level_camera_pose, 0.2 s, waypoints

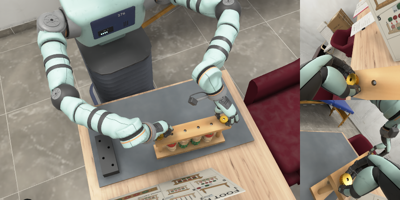R -15 910 391, 0 100 1, 85 -1 53, 24, tips 13 21 105, 18 57 105, 3 57 104. L 208 912 447, 0 100 0, -81 0 59, 23, tips 12 -22 104, 18 -57 105, 3 -58 105. Camera 1077, -5 86 51, 100 5 0
R496728348500600501585499553024t500500500i500500500m500500500 L552728362500600500419500559023t500500500i500500500m500500500

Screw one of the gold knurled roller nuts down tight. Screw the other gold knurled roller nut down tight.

R496728348500600500599500512007t501513496i500492498m500499500 L552728362500600501451500587008t502490497i500506499m500502500
